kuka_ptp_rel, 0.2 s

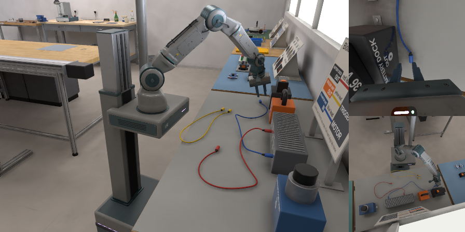R joints -33 42 14 92 -12 25 -53, 521 443 54, 22 30 -93, -93 -21 -29, 28. Torso joints 505. Base. Camera 660 -1007 566, -39 81 -43, 90 43 0

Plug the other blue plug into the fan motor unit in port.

PTP_REL {A1 0.98, A2 1.61, A3 0.96, A4 0.19, A5 -0.22, A6 -1.19, A7 -1.54}
GRIP(21.6)
